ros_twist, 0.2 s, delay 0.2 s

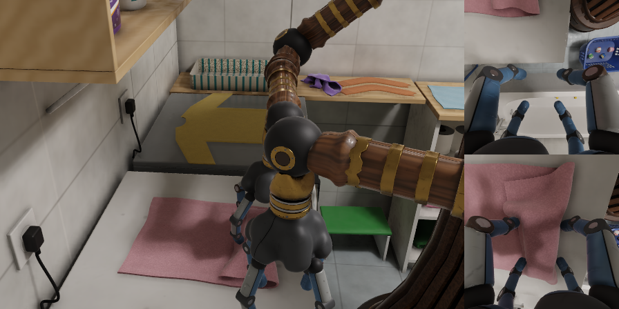R 603 -74 47, 13 -6 -99, -33 94 -10, 115, tips 0 -72 179, 63 0 179, 0 63 179, -65 0 179. L 690 231 149, 0 0 -100, -94 -34 0, 90, tips 0 55 179, 54 0 178, 0 -55 179, -55 0 179. Camera 949 732 723, -28 -83 -48, -95 32 0

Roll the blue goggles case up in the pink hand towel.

right_twist: {linear: {x: 0.000, y: 0.000, z: -0.009}, angular: {x: 0.00, y: 0.00, z: 0.00}}
right_gripper: {position: 0.080}
right_thumb: {thumb_x: 0.000, thumb_y: 0.037, thumb_z: 0.000}
right_index: {index_x: -0.034, index_y: 0.000, index_z: 0.000}
right_middle: {middle_x: 0.000, middle_y: -0.033, middle_z: 0.000}
right_ring: {ring_x: 0.035, ring_y: -0.001, ring_z: 0.001}
left_twist: {linear: {x: 0.000, y: 0.000, z: 0.000}, angular: {x: 0.00, y: 0.00, z: 0.00}}
left_gripper: {position: 0.090}
left_thumb: {thumb_x: 0.000, thumb_y: 0.000, thumb_z: 0.000}
left_index: {index_x: 0.000, index_y: 0.000, index_z: 0.000}
left_middle: {middle_x: 0.000, middle_y: 0.000, middle_z: 0.000}
left_ring: {ring_x: 0.000, ring_y: 0.000, ring_z: 0.000}
